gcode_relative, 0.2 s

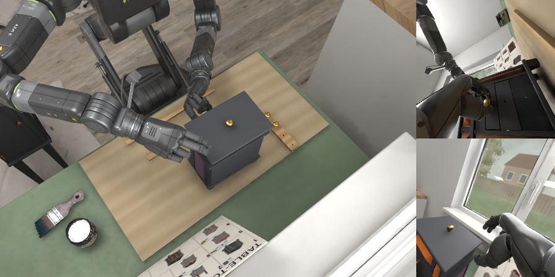R 619 -189 1088, 35 50 -79, 79 29 53, 60, tips 15 9 125, 24 84 125, 7 84 126, -10 40 66, -22 39 59. L 530 -71 935, 100 0 -3, -1 94 -34, 13, tips 15 -32 126, 24 -60 126, 7 -61 126, -10 -40 66, -21 -39 59. Base. Camera 926 -383 1887, -34 26 -90, 59 80 1

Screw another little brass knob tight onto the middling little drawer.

T1 G91 G1 X0.0 Y0.0 Z0.0 A0.0 B0.0 C0.0 S60.3
T2 G91 G1 X-0.1 Y0.3 Z0.6 A0.0 B0.0 C0.0 S0.0
T2 M100 (thumb) 0.5 -8.7 -3.5
T2 M100 (index) -0.6 3.8 -2.3
T2 M100 (middle) -0.4 3.3 -2.1
T2 M100 (ring) 0.1 -0.8 -1.5
T2 M100 (little) -0.1 0.0 -1.0
